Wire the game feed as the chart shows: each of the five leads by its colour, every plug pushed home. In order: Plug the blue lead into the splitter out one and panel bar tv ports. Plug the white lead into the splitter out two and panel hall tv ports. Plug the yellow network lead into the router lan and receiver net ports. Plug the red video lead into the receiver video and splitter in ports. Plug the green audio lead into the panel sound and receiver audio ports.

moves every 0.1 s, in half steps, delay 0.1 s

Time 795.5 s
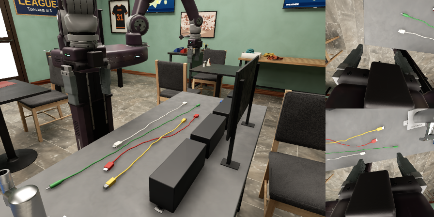C522 R455548371499600500447500415094e432436414 L549552565499600500446499416094e509439550

hold
hold
hold
hold
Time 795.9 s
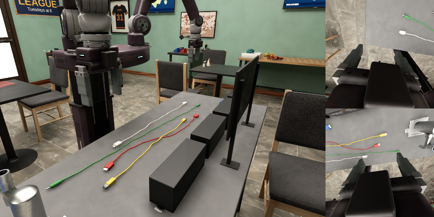C522 R460547370500600500449500414094e439436411 L549551566499600500449499414094e510439549

hold
hold
hold
hold
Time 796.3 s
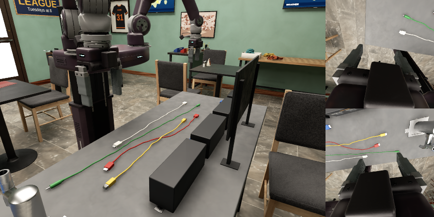C522 R461548370500600500449500414094e440437411 L550552566499600500448499414094e511439549

R494498502
hold
R501500502500500500460 L500500500500500500460
R506504504500504500460 L505504496500496500460
